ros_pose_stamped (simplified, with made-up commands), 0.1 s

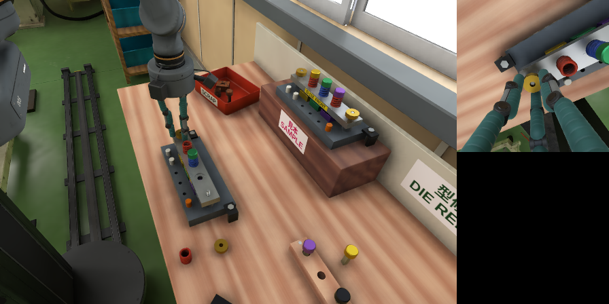R 450 8 84, 0 0 -100, 24 -97 0, 27. Base. Camera 336 -571 580, 28 65 -70, 92 -39 1
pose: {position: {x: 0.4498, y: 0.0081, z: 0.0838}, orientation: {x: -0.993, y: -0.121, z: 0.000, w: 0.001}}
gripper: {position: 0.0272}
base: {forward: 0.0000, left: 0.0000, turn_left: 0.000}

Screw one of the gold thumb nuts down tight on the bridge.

pose: {position: {x: 0.4498, y: 0.0081, z: 0.0839}, orientation: {x: -0.990, y: -0.142, z: 0.000, w: 0.001}}
gripper: {position: 0.0374}
base: {forward: 0.0000, left: 0.0001, turn_left: 0.000}
